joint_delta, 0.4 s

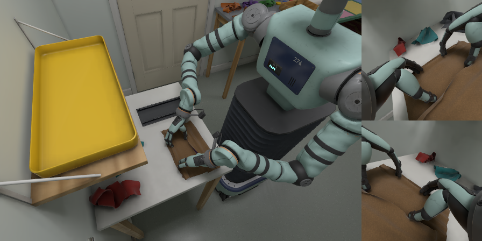R joints 50 37 -59 103 46 -66 94, 501 -26 15, -4 37 -93, 99 11 0, 55, tips 13 6 104, 18 73 105, 4 75 105. L joints 24 15 -19 106 46 -85 57, 495 77 16, -4 -37 -93, -99 11 0, 68, tips 12 0 105, 18 -79 105, 4 -81 106. Torso joints 227. Base. Camera 673 336 709, -26 -53 -80, -91 40 3

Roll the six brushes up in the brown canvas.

R493501499502497506500505t500495500i500504500m498501501 L498499499496504497501502t500502500i500498500m498503501 B500500500
